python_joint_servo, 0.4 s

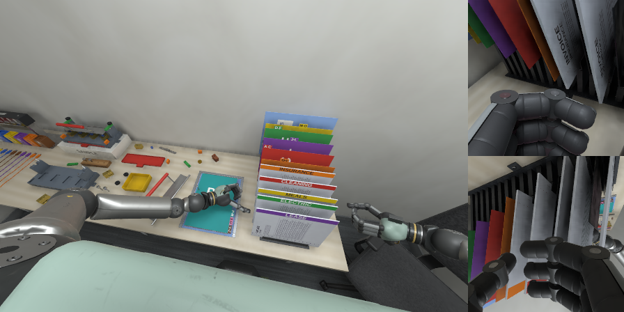R joints -5 91 -44 97 0 48 -43, 414 -388 193, 37 81 -45, -91 42 1, 11, tips 0 -42 145, 23 -13 127, 0 -13 127, -23 -13 127. L joints 36 49 -94 101 18 2 119, 486 33 110, 54 -78 -32, -84 -46 -28, 55, tips 0 95 133, 23 22 98, 0 22 98, -23 22 98. Torso joints 855. Base. Head 10 50. Camera 129 12 797, 63 11 -77, 17 -98 0
right.servo_j([-0.095, 1.590, -0.767, 1.690, -0.001, 0.842, -0.748])
right.gripper.move(0.011)
right.move_thumb(0.000, -0.042, 0.145)
right.move_index(0.023, -0.013, 0.127)
right.move_middle(0.000, -0.013, 0.127)
right.move_ring(-0.023, -0.013, 0.127)
left.servo_j([0.623, 0.851, -1.639, 1.758, 0.319, 0.031, 2.074])
left.gripper.move(0.055)
left.move_thumb(0.000, 0.095, 0.133)
left.move_index(0.023, 0.022, 0.098)
left.move_middle(0.000, 0.022, 0.098)
left.move_ring(-0.023, 0.022, 0.098)
torso.move(0.855)
base.move(0.000, 0.000, 0.000)
head.move(0.176, 0.872)

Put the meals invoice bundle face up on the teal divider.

right.servo_j([-0.093, 1.585, -0.764, 1.753, -0.009, 0.777, -0.752])
right.gripper.move(0.012)
left.servo_j([0.567, 0.803, -1.628, 1.796, 0.411, -0.093, 1.989])
left.move_thumb(0.000, 0.094, 0.132)
